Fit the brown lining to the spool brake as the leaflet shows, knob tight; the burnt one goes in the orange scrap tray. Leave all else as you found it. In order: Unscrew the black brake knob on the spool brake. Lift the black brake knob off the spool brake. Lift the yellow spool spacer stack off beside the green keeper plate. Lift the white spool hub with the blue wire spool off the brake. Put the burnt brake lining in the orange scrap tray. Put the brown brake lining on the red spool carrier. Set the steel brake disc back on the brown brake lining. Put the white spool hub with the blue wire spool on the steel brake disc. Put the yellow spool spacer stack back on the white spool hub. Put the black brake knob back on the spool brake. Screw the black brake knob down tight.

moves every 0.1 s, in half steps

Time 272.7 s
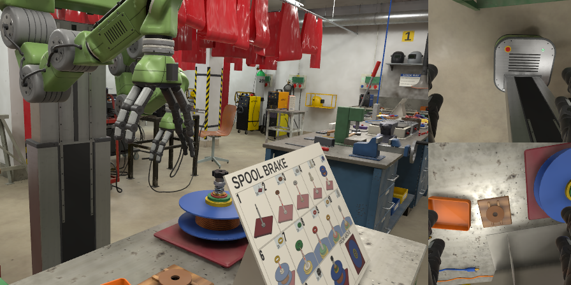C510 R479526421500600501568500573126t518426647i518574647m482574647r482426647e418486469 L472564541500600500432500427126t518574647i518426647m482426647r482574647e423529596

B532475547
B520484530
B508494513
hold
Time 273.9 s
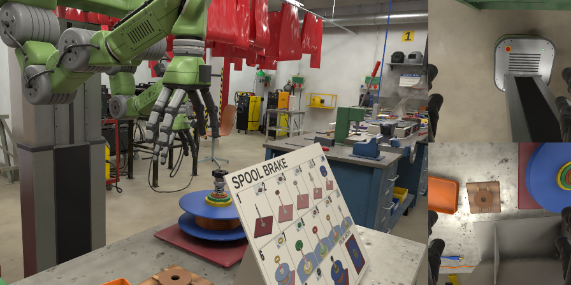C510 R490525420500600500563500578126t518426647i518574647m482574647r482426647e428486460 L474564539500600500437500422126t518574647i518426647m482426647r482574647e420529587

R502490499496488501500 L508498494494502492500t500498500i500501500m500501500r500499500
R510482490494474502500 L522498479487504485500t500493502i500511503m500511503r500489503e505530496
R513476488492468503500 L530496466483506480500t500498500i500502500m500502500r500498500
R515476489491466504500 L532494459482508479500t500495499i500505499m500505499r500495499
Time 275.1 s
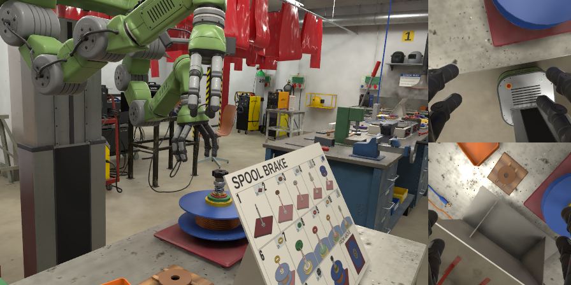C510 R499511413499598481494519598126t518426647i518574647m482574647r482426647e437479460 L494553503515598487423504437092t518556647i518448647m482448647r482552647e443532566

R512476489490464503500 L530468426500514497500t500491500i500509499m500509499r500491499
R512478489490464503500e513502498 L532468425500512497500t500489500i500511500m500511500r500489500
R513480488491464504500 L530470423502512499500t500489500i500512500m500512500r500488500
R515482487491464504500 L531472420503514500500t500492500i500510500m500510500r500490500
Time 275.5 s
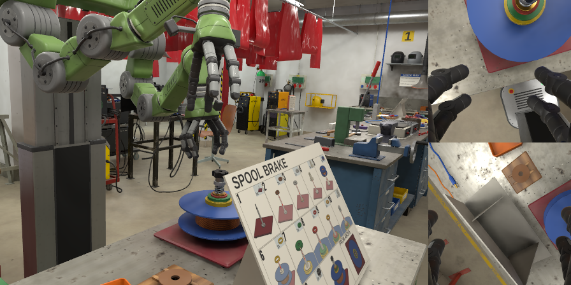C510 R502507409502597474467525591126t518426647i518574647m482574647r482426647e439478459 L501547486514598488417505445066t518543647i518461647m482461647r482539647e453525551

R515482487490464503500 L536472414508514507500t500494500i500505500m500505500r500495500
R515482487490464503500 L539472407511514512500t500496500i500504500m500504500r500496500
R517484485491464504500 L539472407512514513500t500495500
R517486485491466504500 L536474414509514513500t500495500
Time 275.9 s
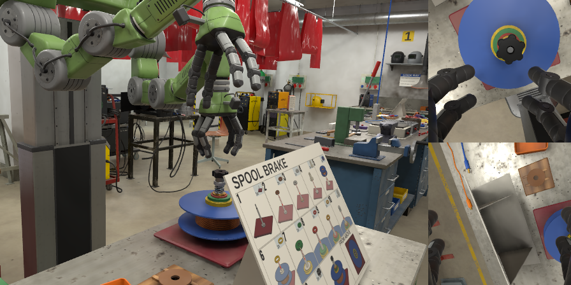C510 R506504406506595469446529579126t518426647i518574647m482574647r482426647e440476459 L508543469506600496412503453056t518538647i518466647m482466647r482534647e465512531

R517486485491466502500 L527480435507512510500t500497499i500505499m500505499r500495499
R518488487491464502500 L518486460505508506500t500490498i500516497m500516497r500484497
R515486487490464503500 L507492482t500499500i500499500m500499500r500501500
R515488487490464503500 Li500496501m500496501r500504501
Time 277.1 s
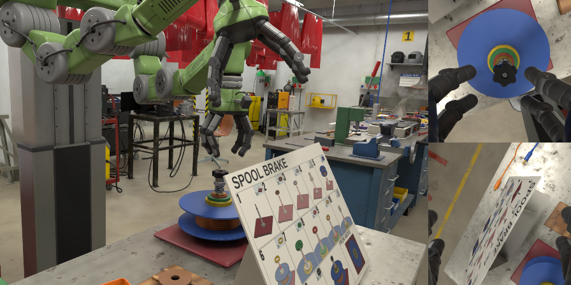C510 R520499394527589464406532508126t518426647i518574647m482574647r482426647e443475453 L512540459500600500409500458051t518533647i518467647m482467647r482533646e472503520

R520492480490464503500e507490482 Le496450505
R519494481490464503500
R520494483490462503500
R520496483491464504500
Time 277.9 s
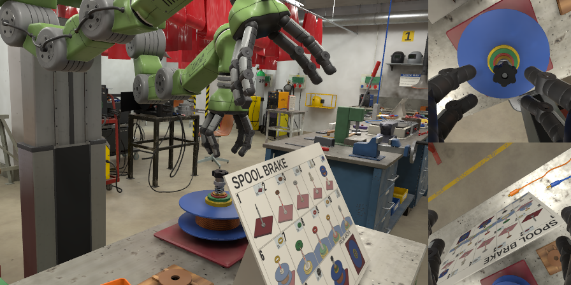C510 R529498386539587469412525459126t518426647i518574647m482574647r482426647e444469447 L513540459500600500409500458051t518533647i518467647m482467647r482533646e472503520

Le496452505
Le496452505
R497500502500500500500 Le496452505
Le496452505
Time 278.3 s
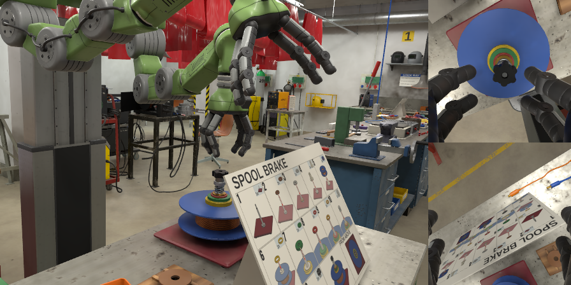C510 R529498386539586469412525459126t518426647i518574647m482574647r482426647e444469447 L512540459500600500409500458051t518533647i518467647m482467647r482533646e472503520

hold
L498496504
hold
R496498505
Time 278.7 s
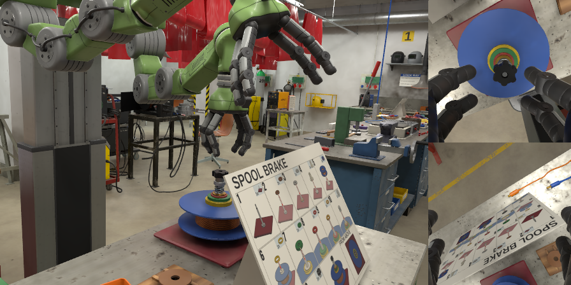C510 R529498386539586469412525459126t518426647i518574647m482574647r482426647e444469447 L512540459500600500409500458051t518533647i518467647m482467647r482533646e472503520

hold
hold
R482502506501500502500t500502501i500497501m500497501r500503501 L495506504500512500500t500498500i500503500m500503500r500498500
R460508510504500505500t500506502i500491503m500491503r500509503 L492516503500524500500t500494499i500509498m500509498r500492499e498502504
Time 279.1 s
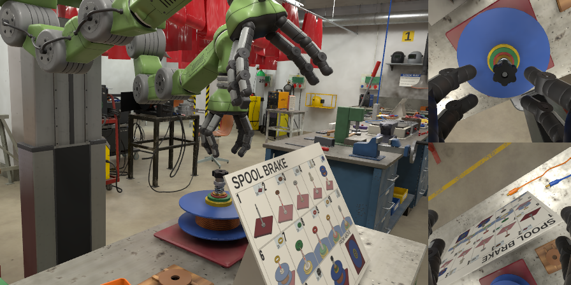C510 R527498386538587469412525459126t518427647i518572647m482572647r482428647e444470447 L512541459500600500407500464048t518532647i518468647m482468647r482532646e472503521

R431516514506502508500t500505500i500496500m500496500r500504500 L489520505500530500500t500499500i500502500m500502500r500499500e495500506
R410520519507504510500i500498499m500498499r500502499 L489522505500532500500t500495499i500507499m500507499r500493499e495498506
R397526521509504513500t500501498i500500498m500500498r500500498 L489522505500534500500t500499501i500499501m500499501r500500501
R394528521511504515500t500504499i500496499m500496499r500504499 L491522504499532498500t500497499i500505499m500505499r500495499
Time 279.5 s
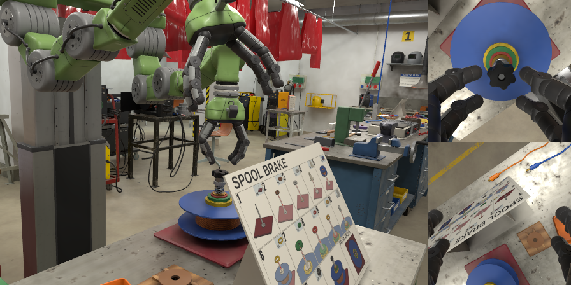C510 R508503390532591473410521463119t518432647i518568647m482568647r482432647e434479449 L510546460500600500401500487039t518528646i518473646m482473646r482527646e470503523

R398538520511504515500t500508500i500497500m500497500r500503500 L494528505499524498500t500499501i500499501m500499501r500500501
R401546518510504517500t500504501i500494501m500494501r500506501 L495534504500512500500t500497499i500504499m500504499r500496499
R406554517510504517500t500499500i500499500m500499500r500501500 L498536504500504500500t500493499i500510498m500510498r500490498
R412562515512504516500t500503500i500494500m500494500r500506500 L500530503t500496500i500504500m500504500r500496500
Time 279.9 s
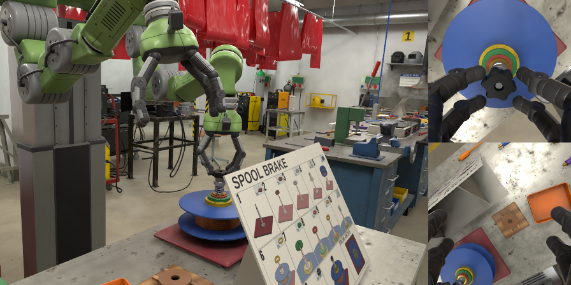C510 R489512393523595478407515466110t518437647i518563647m482563647r482437647e423487453 L510552460500600500400500496032t518525646i518477645m482477645r482523645e469505524

R418572513512504516500t500507500 L500516503t500493501i500507501m500507501r500494501
R422580512512504516500t500503501i500495501m500495501r500505501 Lt500492501i500502501m500497501r500499501
R428584510511504515500t500498499i500500499m500500499r500500499 Lt500496501i500503501r500497501
R432586508511504515500t500502499i500497499m500497499r500503499 Lt500502499i500504500r500496500
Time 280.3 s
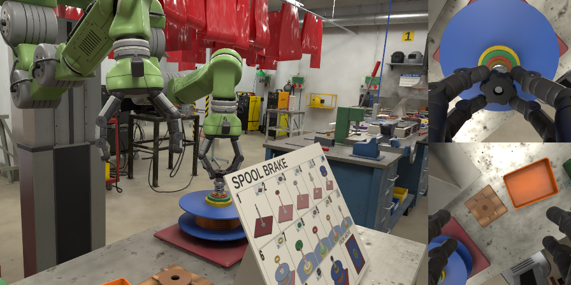C510 R471531395512598485405507470102t518440647i518558647m482558647r482442647e414495457 L510554460500600500400500496022t518519647i518482647m482478646r482518646e469506524

R436588507509504516500t500509499i500493499m500493499r500507499 L500500503t500502499i500501500
R442582508508504514500t500504501i500495501m500496501r500504501e479552505 Lt500492497i500507497m500508498r500494497e500480500
R453562507507504510500t500499500i500498500m500498500r500502500 Lt500486496i500515494m500516495r500488495
R468540506505502506500t500501500i500497500m500497500r500503500 Li500514495m500514496
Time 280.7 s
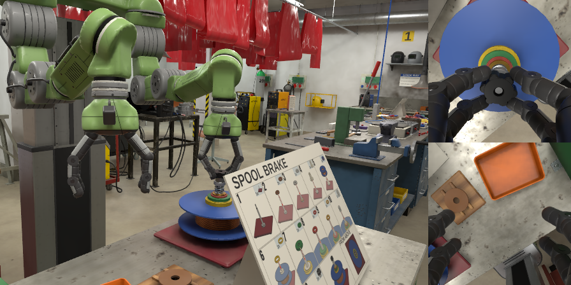C510 R460547396504600491404501473093t518444647i518553647m482553647r482447647e408505458 L510555460500600500400500496018t519517646i518484646m482481645r482514645e469504525

R484518505 Lt500489497i500514495
Rt500505500m500497500
Ri500495500m500495500r500505500
Rt500508500i500487500m500487500r500513500
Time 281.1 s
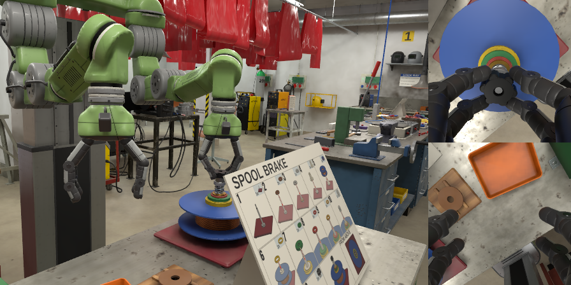C510 R458548397503600491404500473083t518449647i518549647m482548647r482451647e408506459 L510555460500600500400500496018t519517647i518484646m482481645r482514645e468504525

Rt500499500i500499500m500499500r500501500
Rt500499500i500504500m500504500r500496500
R498496504
hold
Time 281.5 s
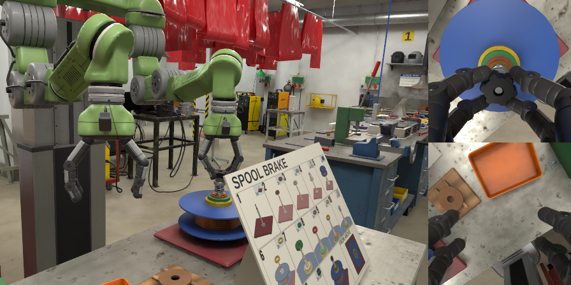C510 R458548397503600491404500473084t518450647i518549647m482549647r482451647e408506459 L510555460500600500400500496018t519517647i518484646m482481646r482514645e468504525

Rr500499500
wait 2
L500498503500462500500
L500498503500420500500
L500498503500398500500i500513495r500491497
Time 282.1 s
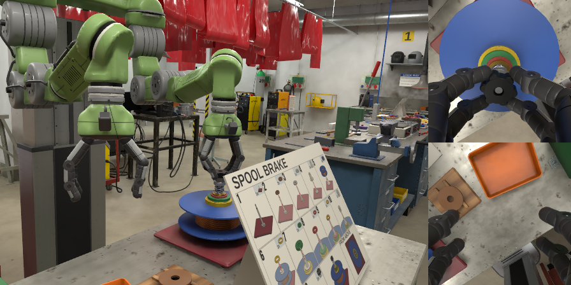C510 R458548397503600491404500473084t518450647i518550647m482550647r482450647e408506459 L510555460500600500403500477018t519517647i518484646m482481646r482514645e469506525

L500498503500392500500t500488496i500514495m500513496
L500498503500388500500t500487495i500516494m500514495r500488496
L499498506500388500500t499485494i500518492m500516494r500486494
L499498506500388500500i500519492m500517494r500485494
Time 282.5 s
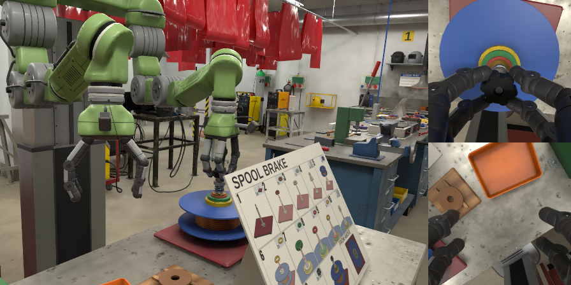C510 R458548397503600491404500473084t518450647i518550647m482550647r482450647e408506459 L510555460500600500459500409017t519517647i518484646m482482645r482514646e469510524

L499498506500386500500i500518492
L499498506500388500500
L499498506500388500500
L499498506500388500500e505510494
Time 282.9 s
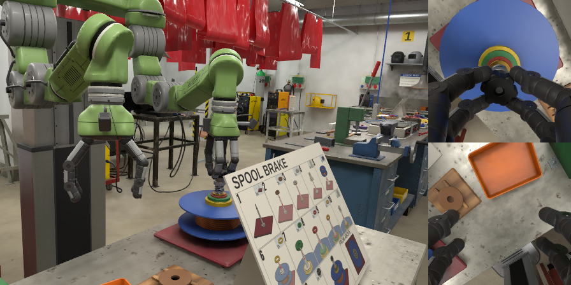C510 R458548397503600491404500473084t518450647i518550647m482550647r482450647e407506459 L510554459500600500530500405017t518518647i518485646m482482646r482514646e470514523

L498498504500388500500e504502495
L496498505500388500500e503500498
L498498507500386500500t500484494i500517493e502498499
L496498505500388500500e503498498
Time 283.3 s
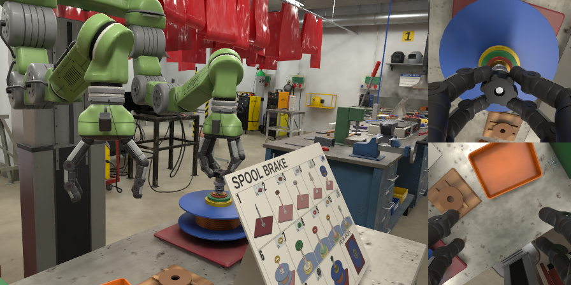C510 R458548397503600491404500473084t518450647i518550647m482550647r482450647e407506459 L510554459501600500595499469017t518518647i518485646m482482646r482514646e470515523

L496498505500388500500e505498496
L496498505498388501500e503498498
L496498505498388501500
Re503502498 L496498505498388501500e503498498
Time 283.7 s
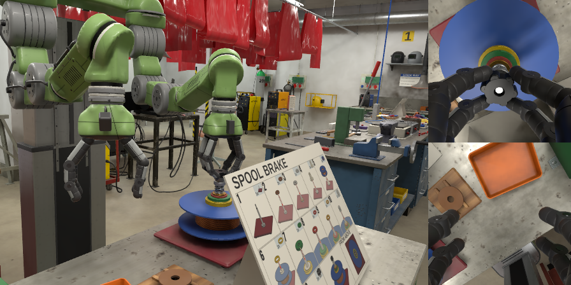C510 R458548397503600491404500473084t518450647i518550647m482550647r482450647e407506459 L510554460501600500587500549017t519517647i518485646m482482646r482514646e470515523

L496498505500388500500e503496498
L496498505500388500500e505498496
R498498504e503504498 L495498504498388501500e503496498
Re503494498 L495498504498388501500e502496499
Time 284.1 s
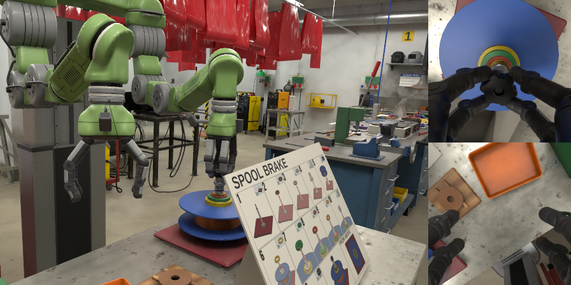C510 R458548397503600491404500473084t518450647i518550647m482550647r482450647e408506459 L510554460501600500532500595017t519517647i518484646m482482646r482514646e470515523

L495498504498388501500
L497498502498386501500
L497498502500386500500t500488495i500514495m500513495r500490496
L497498502500388500500t500496499i500505499m500505499r500496499
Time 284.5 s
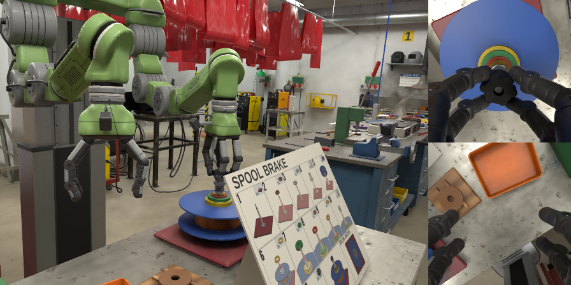C510 R458548397503600491404500473084t518450647i518550647m482550647r482450647e407506459 L510554460500600500441500581017t519517647i518484646m482482646r482514646e471517522

L497498502500392500500t500501500i500499500m500499500r500501500
L497498502500404500500t500501500m500499500r500501500
L500500503500420500500t500502500i500499500m500499500r500502500
L500500503499444498500t500502500i500498500m500499500r500503500
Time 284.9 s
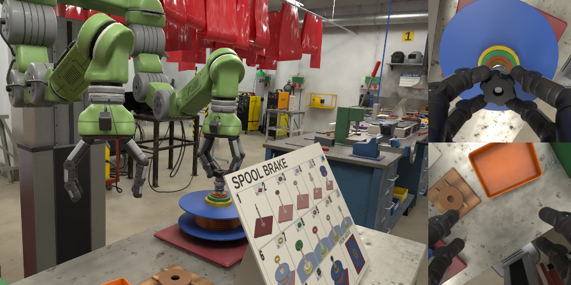C510 R458548397503600491404500473084t518450647i518550647m482550647r482450647e407506459 L510554460500600500403500523021t519519647i518483646m482479647r482515646e471520521

L500498503499466498500t500505500i500493500m500495500r500507500
L498498504500494500500t500506500i500490500m500493500r500511501
L498498504498520501500i500490500m500495500r500511501
L500498503500546500500i500495500m500499500r500506501
